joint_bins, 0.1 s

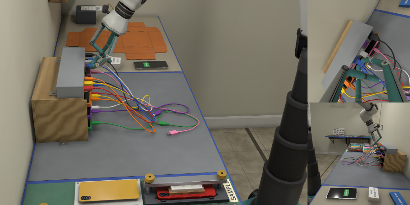R joints 85 61 -96 93 -123 64 63, 647 -385 1037, 47 -22 -85, -80 30 -52, 42, tips 0 53 154, 12 8 199, -13 6 199. Torso joints 522. Base. Camera 1068 762 1596, -44 -74 -50, -87 48 5

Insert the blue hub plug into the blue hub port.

128 128 128 128 128 128 128 82 128 128 128 131 130 128 125 129 128 128 128 128 128
